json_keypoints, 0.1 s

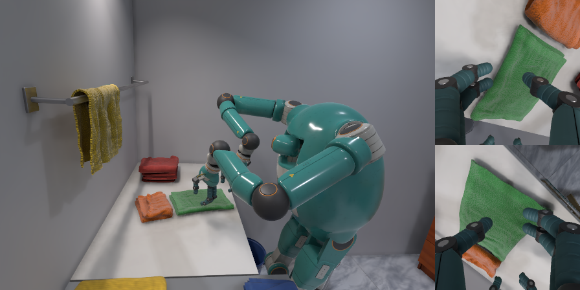R 340 -114 875, 31 -19 -93, -62 70 -35, 41, tips 0 -29 145, 12 29 147, -12 28 146. L 466 -6 877, 24 -28 -93, 60 -71 37, 40, tips 0 29 145, 12 -28 147, -12 -28 147. Base. Camera 519 855 1356, -12 -95 -29, -99 10 6
{"right": {"points": [302.8, -91.3, 987.0, 359.0, -135.7, 886.1, 321.7, -93.1, 864.7], "thumb": [0.0, -29.3, 145.1], "index": [11.5, 28.5, 146.6], "middle": [-11.5, 28.4, 146.4]}, "left": {"points": [437.4, 27.9, 988.6, 484.3, -26.8, 888.1, 448.3, 15.8, 866.0], "thumb": [0.0, 29.2, 145.2], "index": [11.5, -28.2, 146.9], "middle": [-11.5, -27.6, 146.7]}, "base": [0.0, 0.0, 0.000]}

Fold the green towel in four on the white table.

{"right": {"points": [304.1, -115.7, 988.4, 362.7, -150.2, 885.1, 319.6, -112.7, 865.7], "thumb": [0.0, -29.0, 145.1], "index": [11.5, 29.0, 146.9], "middle": [-11.5, 28.8, 146.8]}, "left": {"points": [421.8, 19.0, 989.8, 470.2, -28.5, 886.4, 428.2, 8.7, 866.8], "thumb": [0.0, 29.0, 145.2], "index": [11.5, -28.0, 146.9], "middle": [-11.5, -27.3, 146.6]}, "base": [-0.1, 0.0, 0.000]}
